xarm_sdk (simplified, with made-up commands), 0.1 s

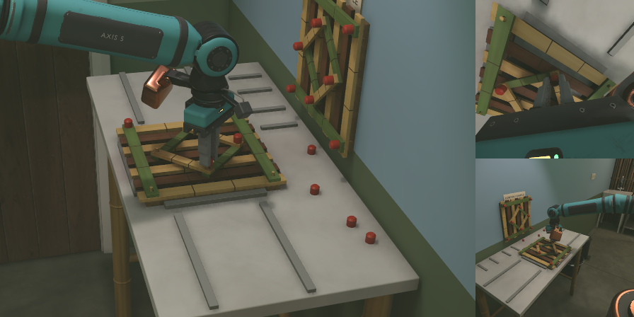R 802 -172 61, 0 0 -100, -91 -42 0, 17. Camera 55 -1249 853, 52 68 -52, 81 -58 4
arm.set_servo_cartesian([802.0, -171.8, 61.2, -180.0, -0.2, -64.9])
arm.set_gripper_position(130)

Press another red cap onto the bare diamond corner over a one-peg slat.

arm.set_servo_cartesian([801.7, -171.8, 51.4, -179.9, -0.3, -64.9])
arm.set_gripper_position(3)
